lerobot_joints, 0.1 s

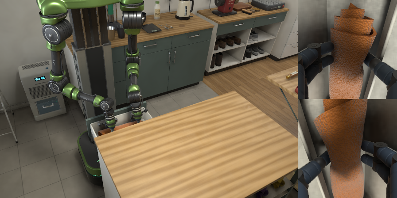R joints -46 -19 101 -18 -67 -129, 260 -42 674, -29 0 -96, -96 0 29, 41, tips 0 -29 146, 12 28 147, -12 29 147. L joints -22 -27 106 -10 -57 -154, 264 147 673, -28 0 -96, 96 -1 -28, 41, tips 0 29 145, 12 -29 147, -12 -29 147. Torso joints 617. Base. Camera 1425 -376 1901, -69 37 -62, 46 89 2
{"right_j1.pos": -45.6, "right_j2.pos": -18.5, "right_j3.pos": 100.7, "right_j4.pos": -18.1, "right_j5.pos": -66.6, "right_j6.pos": -129.2, "right_grip.pos": 32, "right_thumb_x.pos": 0.0, "right_thumb_y.pos": -29.5, "right_thumb_z.pos": 145.7, "right_index_x.pos": 11.5, "right_index_y.pos": 28.5, "right_index_z.pos": 146.7, "right_middle_x.pos": -11.5, "right_middle_y.pos": 28.5, "right_middle_z.pos": 147.0, "left_j1.pos": -22.4, "left_j2.pos": -26.9, "left_j3.pos": 106.2, "left_j4.pos": -10.2, "left_j5.pos": -57.5, "left_j6.pos": -154.1, "left_grip.pos": 32, "left_thumb_x.pos": 0.0, "left_thumb_y.pos": 29.4, "left_thumb_z.pos": 145.2, "left_index_x.pos": 11.5, "left_index_y.pos": -28.6, "left_index_z.pos": 146.6, "left_middle_x.pos": -11.5, "left_middle_y.pos": -28.6, "left_middle_z.pos": 147.0, "t1.pos": 617.4, "forward.pos": 0.0, "left.pos": 0.0, "turn_left.pos": 0.0}

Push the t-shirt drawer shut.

{"right_j1.pos": -45.0, "right_j2.pos": -18.2, "right_j3.pos": 100.6, "right_j4.pos": -17.8, "right_j5.pos": -66.8, "right_j6.pos": -129.9, "right_grip.pos": 38, "right_thumb_x.pos": 0.0, "right_thumb_y.pos": -33.6, "right_thumb_z.pos": 145.7, "right_index_x.pos": 11.5, "right_index_y.pos": 32.2, "right_index_z.pos": 146.6, "right_middle_x.pos": -11.5, "right_middle_y.pos": 31.9, "right_middle_z.pos": 147.0, "left_j1.pos": -22.2, "left_j2.pos": -26.7, "left_j3.pos": 106.1, "left_j4.pos": -10.1, "left_j5.pos": -57.7, "left_j6.pos": -154.4, "left_grip.pos": 39, "left_thumb_x.pos": 0.0, "left_thumb_y.pos": 34.8, "left_thumb_z.pos": 145.7, "left_index_x.pos": 11.5, "left_index_y.pos": -32.0, "left_index_z.pos": 146.6, "left_middle_x.pos": -11.5, "left_middle_y.pos": -32.0, "left_middle_z.pos": 147.0, "t1.pos": 617.4, "forward.pos": 0.1, "left.pos": 0.0, "turn_left.pos": 0.0}
